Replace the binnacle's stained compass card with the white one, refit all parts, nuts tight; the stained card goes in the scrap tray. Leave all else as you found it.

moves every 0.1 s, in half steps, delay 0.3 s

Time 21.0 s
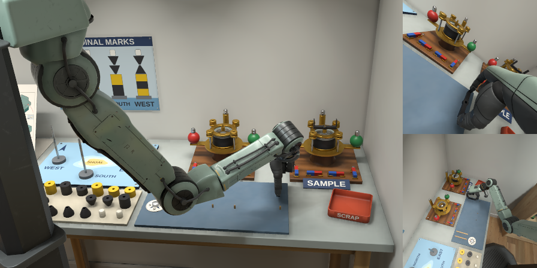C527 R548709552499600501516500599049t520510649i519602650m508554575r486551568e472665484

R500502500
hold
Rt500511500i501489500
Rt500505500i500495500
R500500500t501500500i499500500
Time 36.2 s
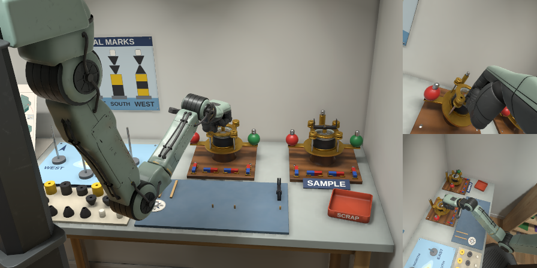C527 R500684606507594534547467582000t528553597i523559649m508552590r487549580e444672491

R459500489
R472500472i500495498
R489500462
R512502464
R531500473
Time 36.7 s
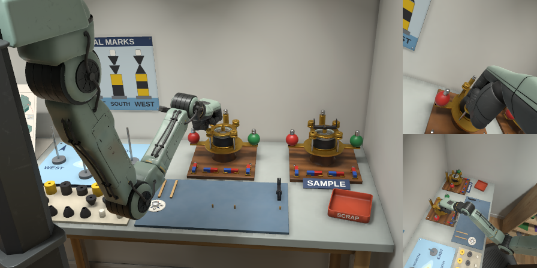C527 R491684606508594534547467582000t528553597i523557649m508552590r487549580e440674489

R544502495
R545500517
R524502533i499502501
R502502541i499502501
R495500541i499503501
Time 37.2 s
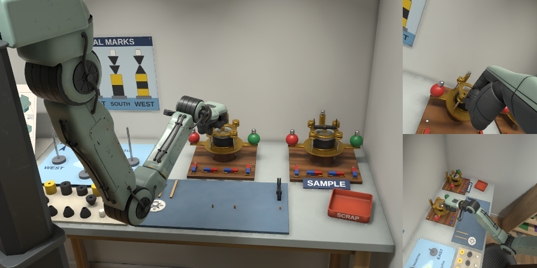C527 R498684601507594534547467582000t527551597i524554648m508552590r487549580e441674487

R497496535i499502501
R507478515i500502500
R518464492i500501500
R546470464i500499500
R568490444i500499500
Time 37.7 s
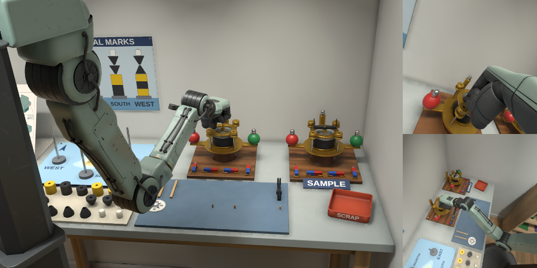C527 R501682611507594534547467582000t528553597i523558649m508552590r487549580e446671495

R575504436
R566514444
R541528466
R515536489
R501526498
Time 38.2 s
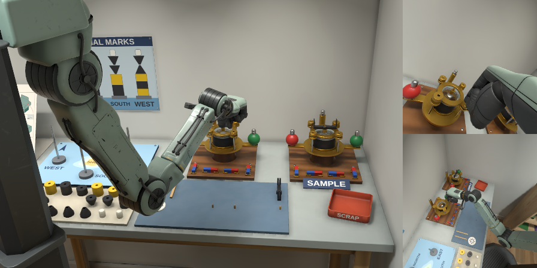C527 R516679598507594534547467582000t528553597i523557649m508552590r487549580e450671492

hold
hold
hold
hold
hold
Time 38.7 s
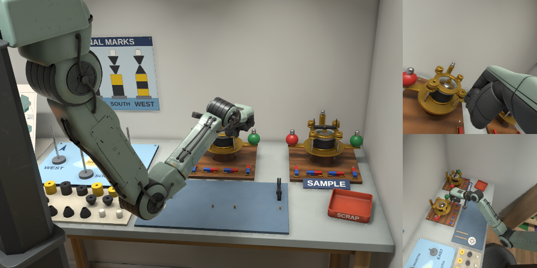C527 R519685595507594534547467582000t528553597i523557649m508552590r487549580e451672489

hold
R511500515
R518500530
R509500538
R494500538
R478500530
R467500520
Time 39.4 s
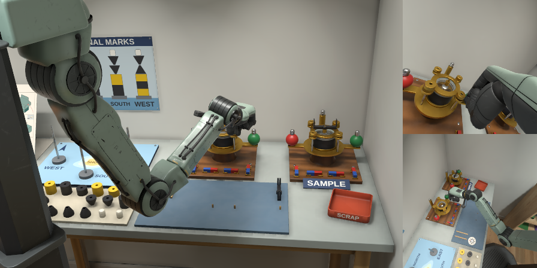C527 R522685600507594534547467582000t528553597i523557649m508552590r487549580e454669493

R460500504
R459498491i500497499
R471500474i501493498
R488500459i501492498
R513500460i501496499
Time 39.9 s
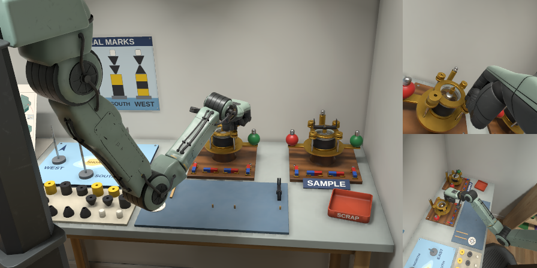C527 R515685605507594534547467582000t528553597i522563650m508552590r487549580e450670494

R535500468i501496499
R550502491i500499500
R551502513i500501500
R527502531i499503501
R499500542i499502500
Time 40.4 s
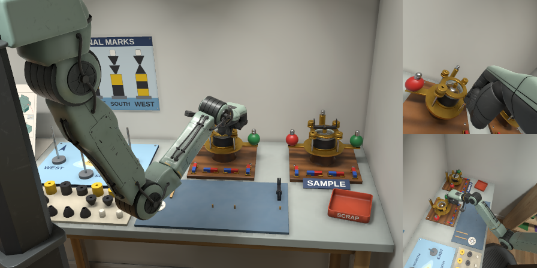C527 R516685597507594534547467582000t528553597i524553647m508552590r487549580e451671490

R478498535
R464500521i499502501
R456500505i499502501
R455500489
R470500472i501496499
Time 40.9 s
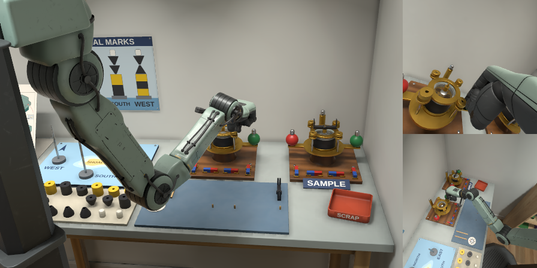C527 R521685604507594534547467582000t527552597i523558649m508552590r487549580e454669495

R490500460
R514500463i500496499
R534502472i500497499
R550502491
R553500513
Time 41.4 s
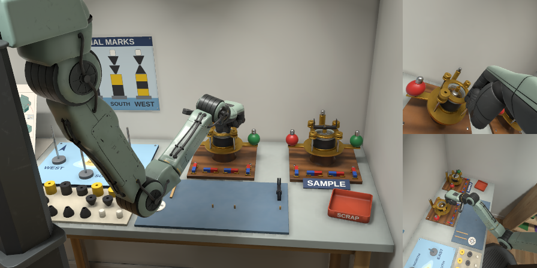C527 R512685601507594534547467582000t528553597i523559649m508552590r487549580e448672491

R528500534i499504502
R499500542i499505502
R479500533i499504501
R467498520
R460498504i500499500
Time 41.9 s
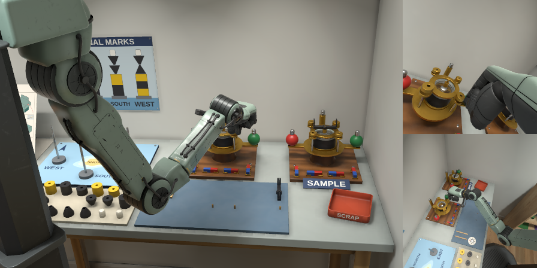C527 R522685601507594534547467582000t528552597i524555648m508552590r487549580e454669494

R460500492i499500500
R474500473i500498499
R489500462
R512500462i501494498
R537500469i501494498
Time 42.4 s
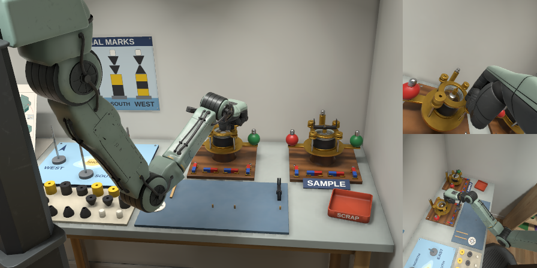C527 R514685605507594534547467582000t528553597i522563651m508552590r487549580e450670494

R558500488i500495499
R557502513
R530500533i500501501
R497498542i499502500
R477498532i499502500
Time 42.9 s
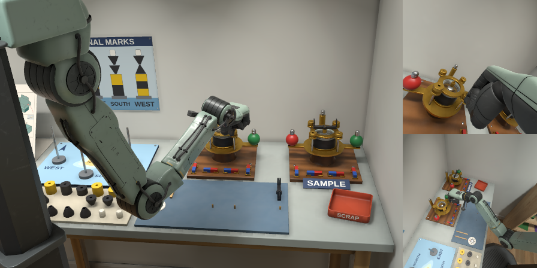C527 R519685597507594534547467582000t528553597i524550646m508552590r487549580e453670492

R464498521i500501500
R457500507
R454502491
R468502471i500496498
R490498458
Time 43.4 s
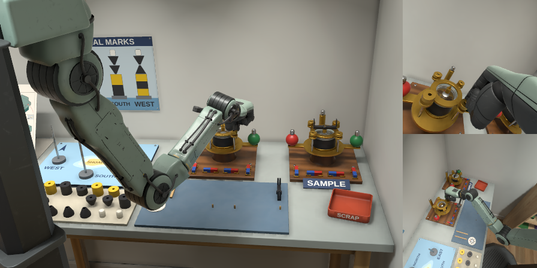C527 R519684605507594534547467582000t528553597i523560650m508552590r487549580e453669495

R516498463i500501500
R533502476
R543500499
R547498518
R528500534i499507503
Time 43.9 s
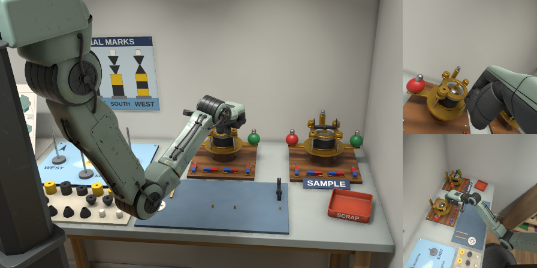C527 R514684598508594534547467582000t527552597i523556648m508552590r487549580e449672489

R501500543i499507502
R480500535i499505502
R466500523i500501500
R460498504i499500500
R461498490i500499500
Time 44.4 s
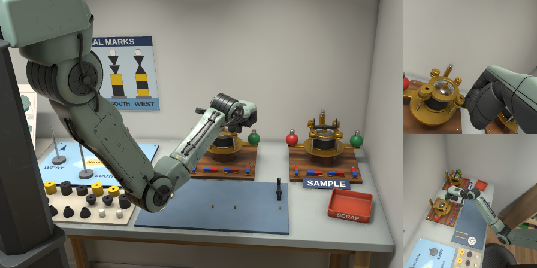C527 R522684602507594534547467582000t528552597i523558649m508552590r487549580e454669494

R471500468
R488500453
R525500456
R558500466i500494498
R549502482i500497499
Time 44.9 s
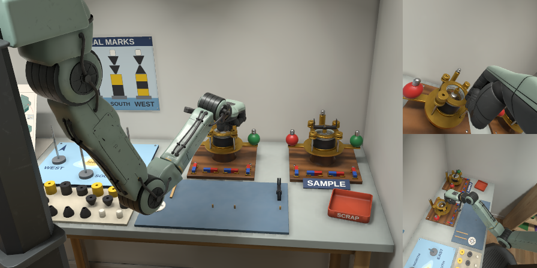C527 R512684602507594534547467582000t528553597i522566651m508552590r487549580e449671492

R522502498
Ri500501500
R493498502
R496498499
hold
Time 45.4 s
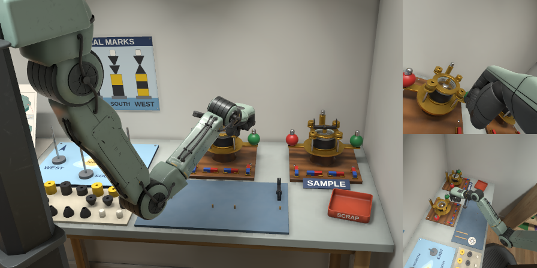C527 R520685595507594534547467582000t528553597i523556649m508552590r487549580e451671489

hold
hold
hold
hold
hold
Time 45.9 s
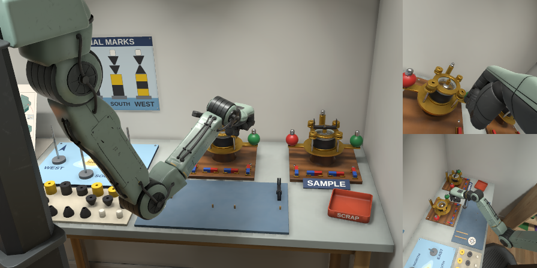C527 R519684595507594534547467582000t528552597i523556648m508552590r487549580e451671489

R511500515
R517500530
R507500539
R492500540
R477498532
